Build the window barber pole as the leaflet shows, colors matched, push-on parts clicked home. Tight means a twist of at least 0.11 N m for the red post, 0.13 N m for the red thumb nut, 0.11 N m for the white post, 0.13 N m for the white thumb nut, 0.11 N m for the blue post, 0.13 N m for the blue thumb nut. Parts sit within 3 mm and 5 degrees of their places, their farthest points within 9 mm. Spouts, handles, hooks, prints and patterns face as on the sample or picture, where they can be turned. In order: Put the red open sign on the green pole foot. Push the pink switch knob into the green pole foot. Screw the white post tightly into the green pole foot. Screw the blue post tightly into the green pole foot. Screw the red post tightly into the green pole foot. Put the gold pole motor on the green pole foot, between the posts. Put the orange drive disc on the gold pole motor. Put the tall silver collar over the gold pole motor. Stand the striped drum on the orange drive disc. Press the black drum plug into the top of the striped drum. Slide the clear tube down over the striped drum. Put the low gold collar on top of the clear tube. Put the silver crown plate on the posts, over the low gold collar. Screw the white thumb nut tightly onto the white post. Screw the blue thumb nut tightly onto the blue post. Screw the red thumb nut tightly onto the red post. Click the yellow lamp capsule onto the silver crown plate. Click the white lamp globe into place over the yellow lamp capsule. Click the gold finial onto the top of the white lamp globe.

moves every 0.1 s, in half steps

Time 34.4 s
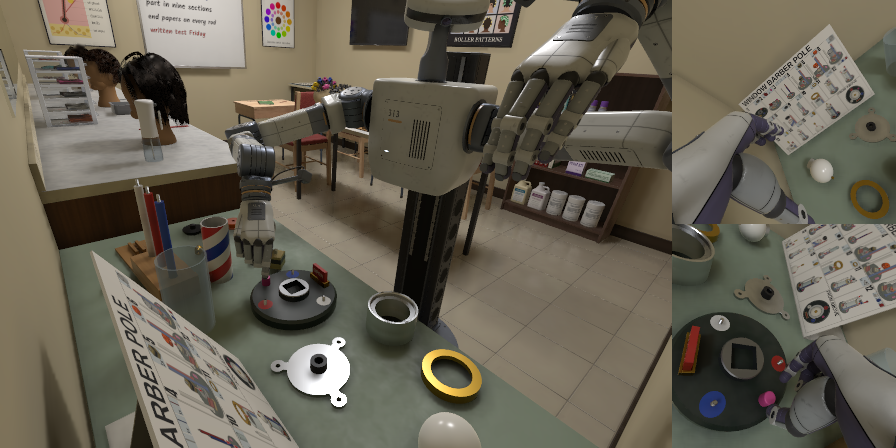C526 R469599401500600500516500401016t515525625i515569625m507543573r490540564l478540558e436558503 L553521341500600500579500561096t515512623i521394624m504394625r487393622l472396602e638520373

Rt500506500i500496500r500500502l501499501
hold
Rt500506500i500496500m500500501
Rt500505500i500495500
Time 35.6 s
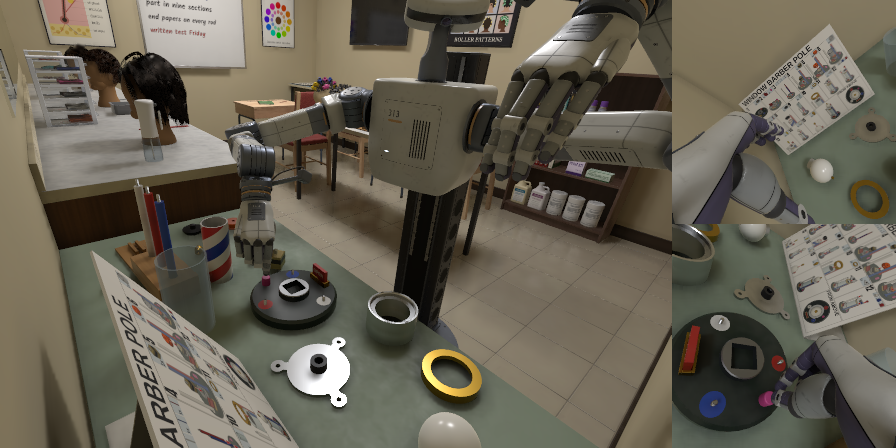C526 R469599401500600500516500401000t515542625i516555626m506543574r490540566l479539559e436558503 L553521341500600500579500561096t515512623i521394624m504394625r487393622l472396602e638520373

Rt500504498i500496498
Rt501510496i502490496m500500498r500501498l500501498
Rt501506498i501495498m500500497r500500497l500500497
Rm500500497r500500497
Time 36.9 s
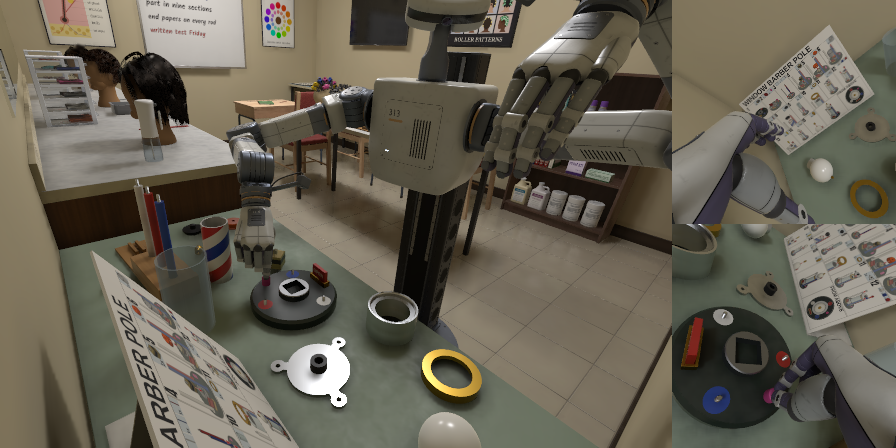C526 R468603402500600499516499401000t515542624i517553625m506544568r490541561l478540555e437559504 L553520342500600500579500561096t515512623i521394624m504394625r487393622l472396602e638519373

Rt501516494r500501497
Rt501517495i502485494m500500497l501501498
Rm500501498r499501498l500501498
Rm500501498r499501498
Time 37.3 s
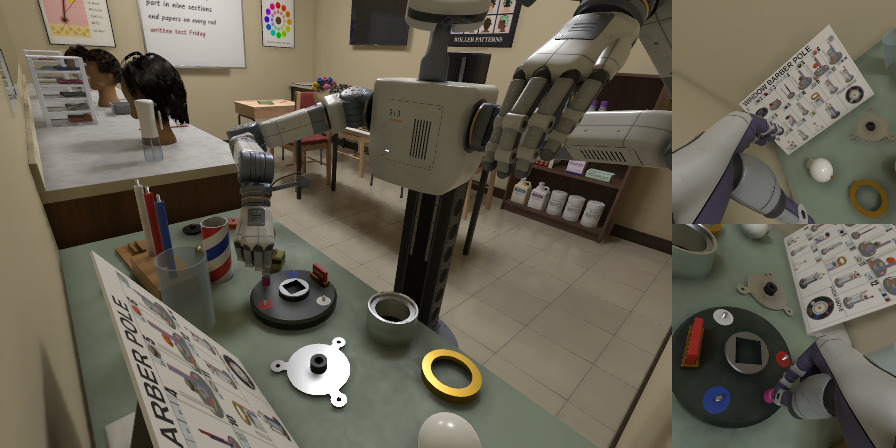C526 R468603402500600499516499401000t515543625i516553625m506544565r490542558l479541552e437559504 L554520342500600500579500561096t515512623i521394624m504394625r487393622l472396602e638520373

R496536500m500501498
R496540500
R496546498
R494550498
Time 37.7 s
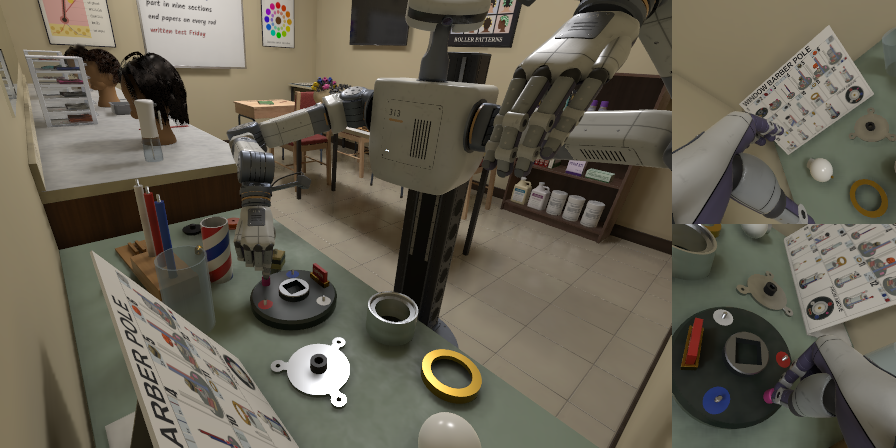C526 R468603402500600499516499401000t515542625i516552625m506545563r490543556l478542551e437559503 L554520342500600500579501561096t515512623i521394624m504394625r487393622l472396602e638520373

R494552498
R494552498
hold
Rt502516493
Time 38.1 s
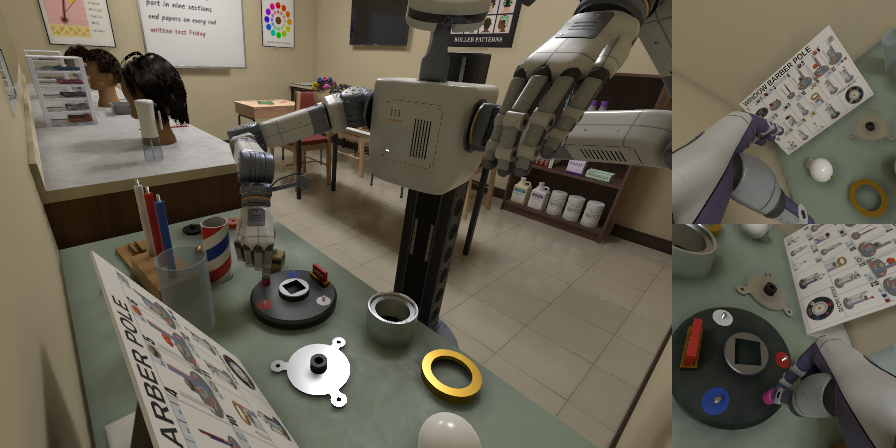C526 R468603401500600499517499401000t515542625i516552625m506545563r489543556l478542551e437559503 L554520342500600500579501561096t515512623i521394624m504394625r487393622l472396602e638520373

hold
hold
R496540500
R498524500t501513496i502490496
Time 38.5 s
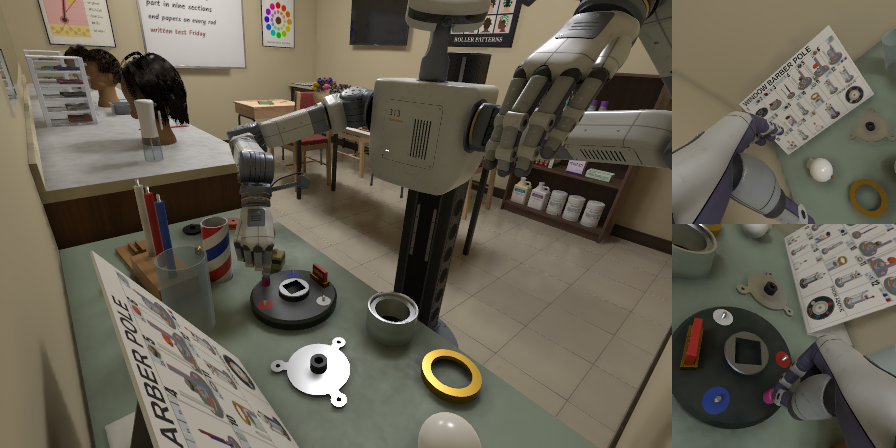C526 R468603402500600500517500401000t515542624i516552625m506545563r489543556l478542551e437559503 L554520342500600500579500561096t515512623i521394624m504394625r487393622l472396602e638520373

R498510498t500509498i501493498m500500502r500500501l501499501
R500496500m500499503r500499502l501499502
R500480500t501510497m500499504r500499503l501499502
R500464500t501509497
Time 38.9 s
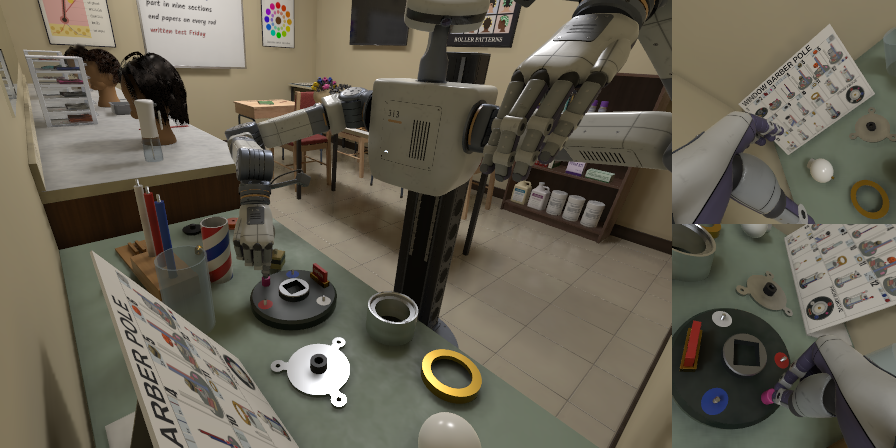C526 R468600401501600501516501401000t514543625i516553626m506544566r490542559l478541553e436558503 L553521341500600500579500561096t515512623i521394624m504394625r487393622l472396602e638520373

R502460500i501491497
R502466500t502509496i502490496
R500478500t502511496i502489496m500500499
Rt501513495i502488495r500500499l500500499
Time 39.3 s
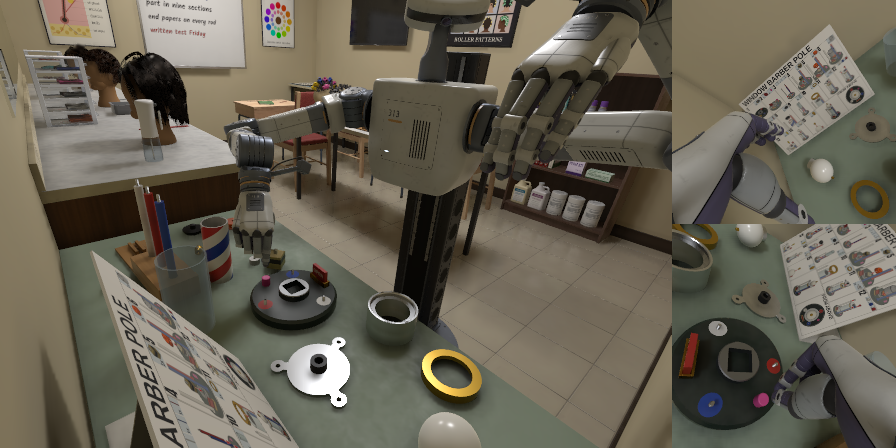C526 R469594402500600500516500401000t515543625i517553626m506544566r490542559l478541554e436555502 L553520341500600500579500561096t515512623i521394624m504394625r487393622l472396602e638519373

R500498500t501505498i501496498m500500497r500501497l500501498
Rt501504498i501497499m500500499r500500499l500500499
Rm500500501r500500501l501500501
R496496500t501503498i501497499
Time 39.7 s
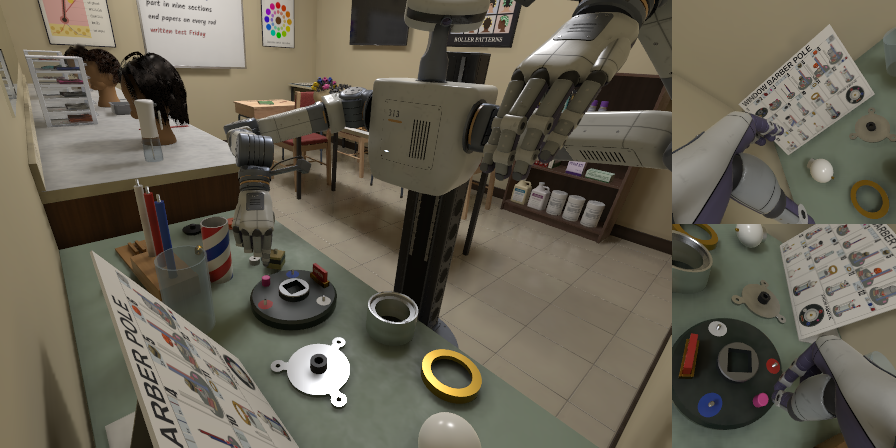C526 R468594402501600500516500401000t515542624i517554626m506544566r490542559l478541553e436555502 L553520341500600500579500561096t515512623i521394624m504394625r487393622l472396602e638520373

R484478504t500497500i499502500m500500504r500500502l501499502
R468456507t500487500i498511500m500500506r500500502l501498503
R450432511t500483500i498516500m500500507r500497504l500499502
R438416514m500500502r500498504l500500502
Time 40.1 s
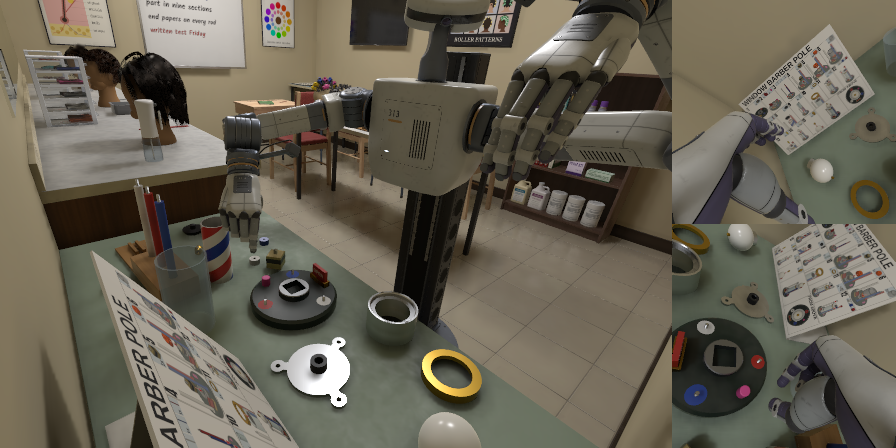C526 R461584403500600500516500401010t515529624i515565626m506544573r490540562l479539556e434551504 L553521341500600500579500561096t515512623i521394624m504394625r487393622l472396602e638520373

R432408516m500500502r500498503l500500502e488452518
R432406516r500500502e490452514
R432406514r500500502l500500502e492450512
R432408514m500500501e496458504
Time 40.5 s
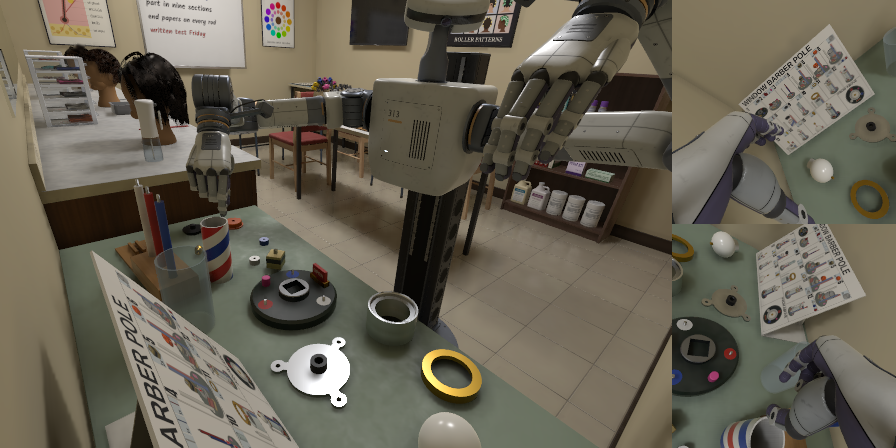C526 R447565406501600500517500401017t515524624i515570626m506544574r490539565l478539558e432542507 L553521341500600500579500561096t515512623i521394624m504394625r487393622l472396602e638520373

R424414516r500501501l500500502e496460508
R415426520t500501500
R403442523500500502500
R395454523
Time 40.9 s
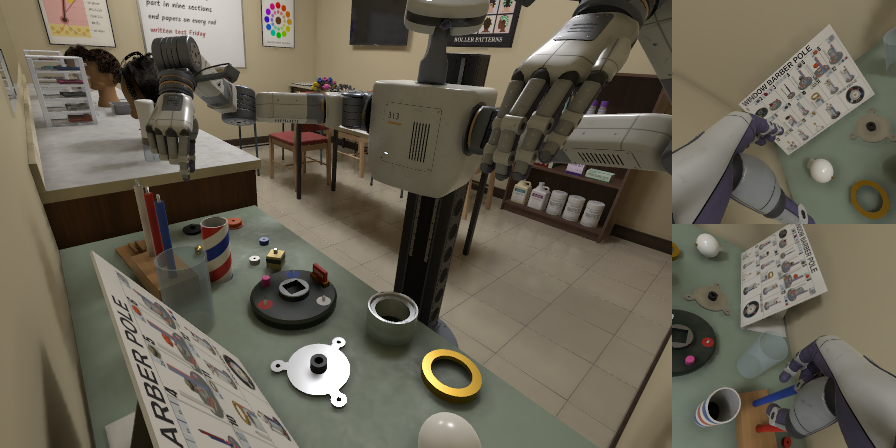C526 R429550410500600500517500401017t515525624i515570626m506544574r490540566l478539560e432534508 L553520341500600500579500561096t515512623i521394624m504394625r487393622l472396602e637520373

R389478525
R389490525500500500500
R395500523
R411506518
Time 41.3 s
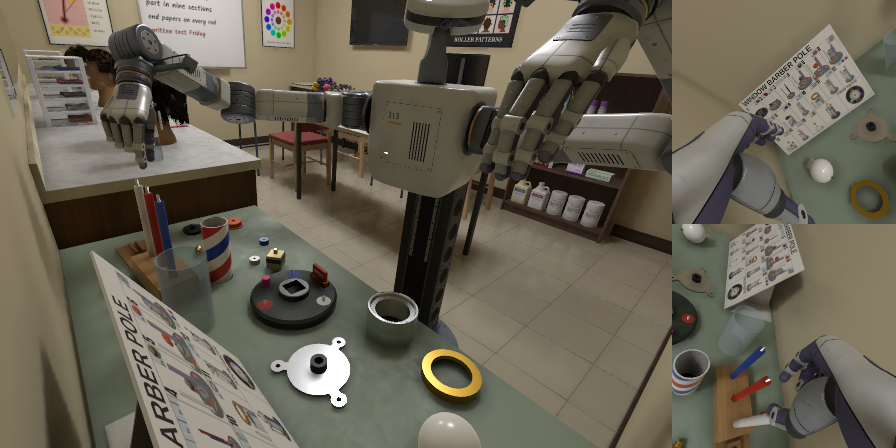C526 R407548415501600500517500401017t515525624i515570626m506544574r490540566l478539560e432532507 L553521341500600500579500561096t515512623i521394624m504394625r487393622l472396602e637520373

R444518512
R476526505
R492520502
hold
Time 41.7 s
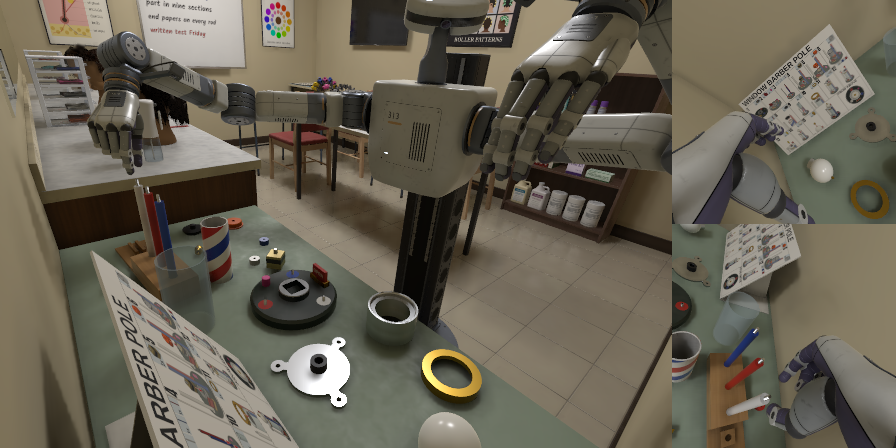C526 R402552417500600500517500401017t515525624i515570626m506544574r490540566l478539560e432533505 L553521341500600500579500561096t515512623i521394624m504394625r487393622l472396602e637520373

hold
hold
R500516500 Le506492502
R500534500
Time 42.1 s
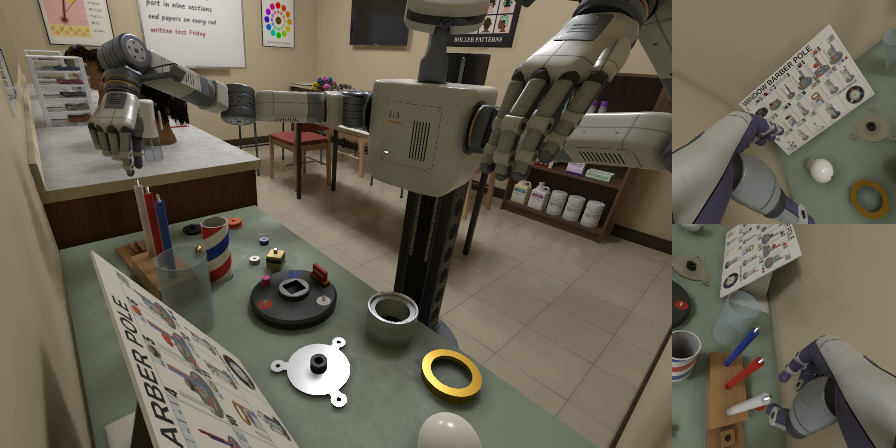C526 R402554417500600500517500401017t515525624i515570626m506544574r490540566l478539560e432533506 L553520341500600500579500561096t515512623i521394624m504394625r487393622l472396602e637520373

R500548500
R500550500
R500540500
R500532500
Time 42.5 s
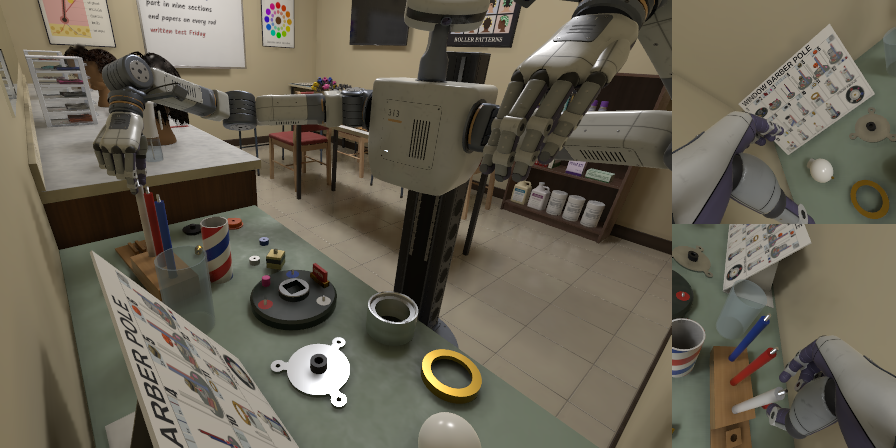C526 R402563417500600500517500401017t515525624i515570626m506544574r490540566l478539560e432538508 L553521341500600500579500561096t515512623i521394624m504394625r487393622l472396602e638519373

R500516500
R500506500
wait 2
Rt500503500i500496500
hold
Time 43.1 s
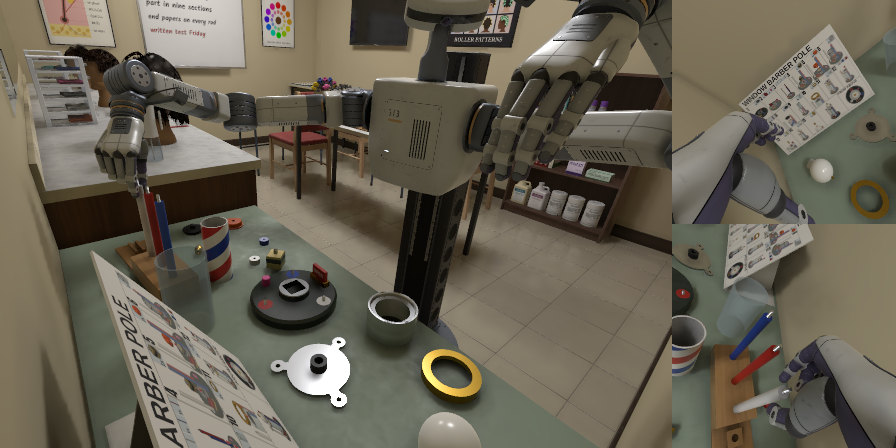C526 R402564417500600500517500401014t515527624i515568626m506544574r490540566l478539560e432539508 L553521341500600500579500561096t515512623i521394624m504394625r487393622l472396602e638519373

Ri500495500
Rt500503500i500495500
Ri500495500
Rt500503501i500495500
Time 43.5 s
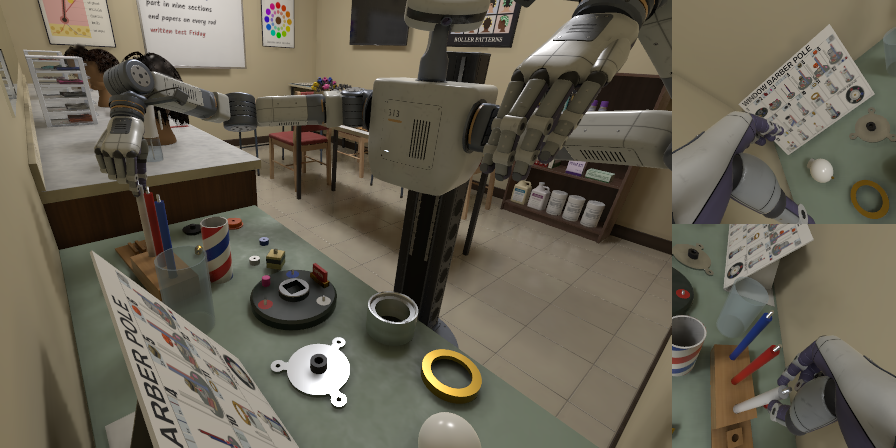C526 R402564417500600500517500401008t515530624i515562626m506544574r490540566l478539560e432539508 L553521341500600500579500561096t515512623i521394624m504394625r487393622l472396602e638519373

Rt500503501i501495500
Rt500504500i501495500
Rt500506500
Rt500509497i501491497m500500499r500500499l501500499
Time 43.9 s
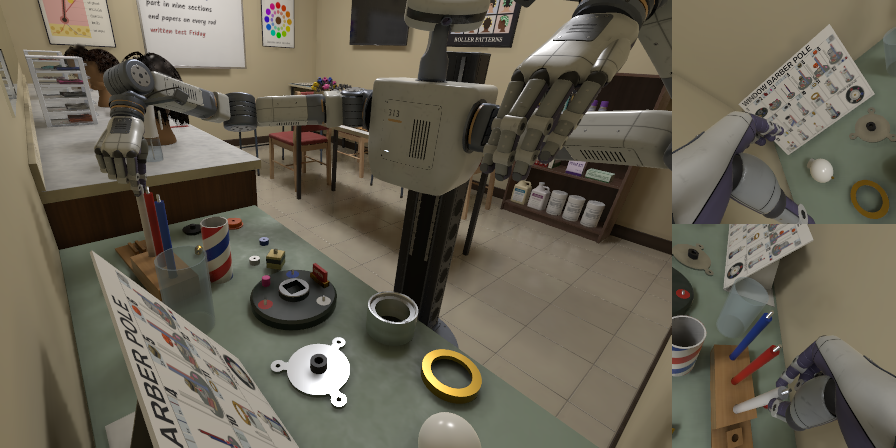C526 R402564417500600500517500401005t515532625i516559626m506544574r490540566l478539560e432539508 L553521341500600500579500561096t515512623i521394624m504394625r487393622l472396602e638519373

Rt502517494i503482493m500500497r500500497l501500497
Rt503524490i505475488
Rm500500497r500500497l501500497
Rt503526490i505475488m500500497r500500497l501500498
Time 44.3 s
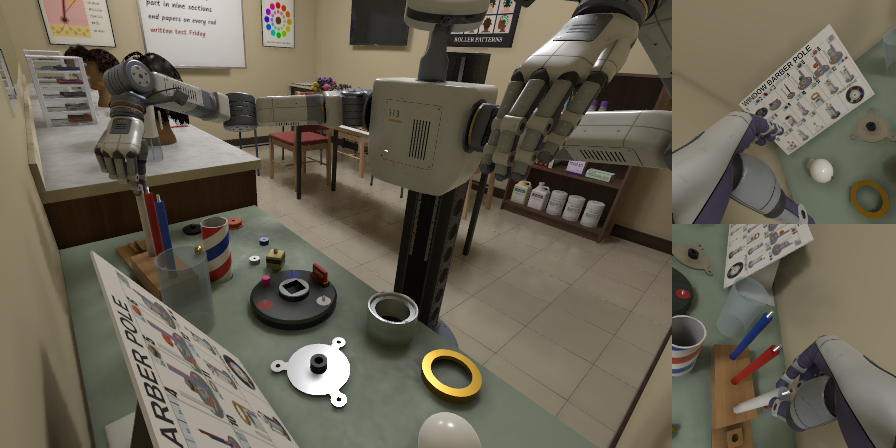C526 R402564417500600500517500401003t515533624i516557625m506544571r490540563l479539557e432539508 L553521341500600500579500561096t515512623i521394624m504394625r487393622l472396602e638519373

Rm500500497l501500498
Rt503527489i505475488m500500497r500500497l500500498
Ri505474488m500500497l500500498
Rm500500497r500501497l500500498
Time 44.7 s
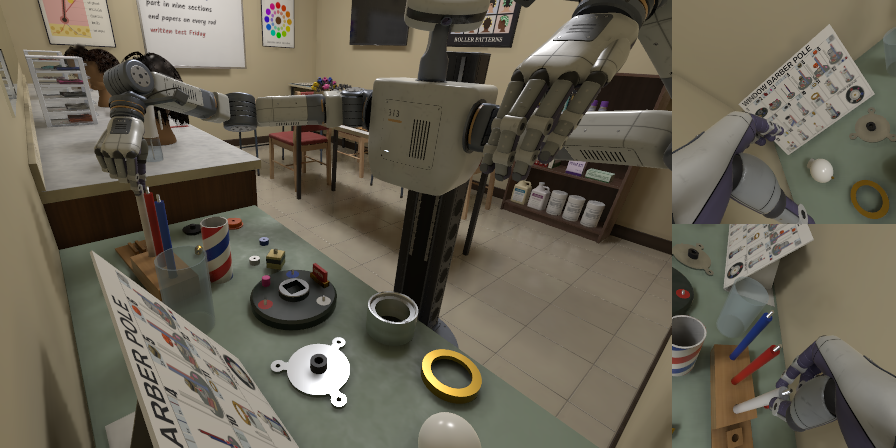C526 R402564417500600500517500401002t515533624i516557625m506544567r490540559l479540554e432539508 L553521341500600500579500561096t515512623i521394624m504394625r487393622l472396602e638519373

R500494500t504527489m500500497l500501498
R500490500m500500497r500501498
R500484500
R502480500
